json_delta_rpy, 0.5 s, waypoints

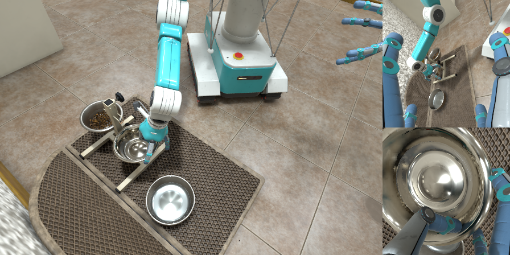R 528 -441 160, -1 -30 -95, 9 95 -30, 38, tips 0 16 104, 62 0 123, 0 67 126, -63 0 124. L 474 81 505, -43 -84 -33, -90 44 5, 126, tips 0 73 123, 73 0 123, 0 -73 123, -73 0 123. Camera 892 -387 753, -57 13 -81, 13 99 7

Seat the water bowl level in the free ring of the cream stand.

{"right": {"position": {"x": 0.0, "y": 0.3, "z": -2.9}, "rotation": {"roll": -1.5, "pitch": 0.1, "yaw": 0.0}, "grip": 0.18, "thumb": {"thumb_x": 0.0, "thumb_y": 8.9, "thumb_z": -12.8}, "index": {"index_x": -16.0, "index_y": 0.0, "index_z": 3.1}, "middle": {"middle_x": 0.0, "middle_y": 0.4, "middle_z": -0.1}, "ring": {"ring_x": 16.5, "ring_y": 0.0, "ring_z": 2.8}}, "left": {"position": {"x": -0.1, "y": 0.1, "z": 0.0}, "rotation": {"roll": 0.0, "pitch": -0.1, "yaw": 0.0}}}
